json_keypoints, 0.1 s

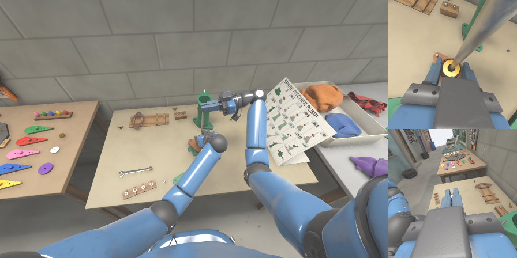R 589 -107 327, 0 99 -17, 100 0 0, 7. L 589 -105 117, 69 16 -71, 23 -97 0, 50. Base. Camera 106 -9 786, 63 -7 -78, -11 -99 0
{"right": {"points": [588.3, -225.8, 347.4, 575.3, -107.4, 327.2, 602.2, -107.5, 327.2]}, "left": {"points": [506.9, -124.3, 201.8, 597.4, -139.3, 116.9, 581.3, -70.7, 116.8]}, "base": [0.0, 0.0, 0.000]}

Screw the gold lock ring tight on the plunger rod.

{"right": {"points": [588.9, -225.9, 347.9, 579.2, -107.7, 327.2, 599.3, -107.8, 327.2]}, "left": {"points": [514.2, -144.4, 202.1, 605.7, -136.4, 117.2, 573.5, -73.7, 117.7]}, "base": [-0.2, -0.2, 0.000]}
